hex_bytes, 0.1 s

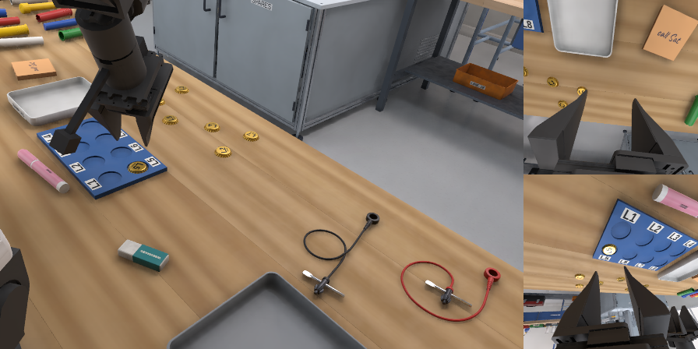R -156 353 547, 9 89 44, -98 0 19, 43. L -307 319 887, 2 100 -3, -64 4 77, 75. Camera 428, 6 59 80, 99 -11 0

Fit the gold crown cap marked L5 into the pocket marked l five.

82A7FE75A8008008006D6800800800800800800000
